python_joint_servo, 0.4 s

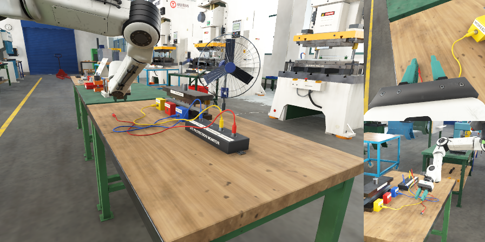R joints 39 85 -130 113 -4 -19 -96, 817 235 95, 40 68 -61, 87 -50 1, 34. Torso joints 452. Base. Camera 248 -726 295, 70 66 -28, 69 -72 1
arm.servo_j([0.675, 1.484, -2.264, 1.968, -0.066, -0.337, -1.677])
arm.gripper.move(0.034)
torso.move(0.452)
base.move(0.000, 0.000, 0.000)

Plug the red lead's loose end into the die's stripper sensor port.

arm.servo_j([0.696, 1.457, -2.307, 1.943, -0.139, -0.163, -1.757])
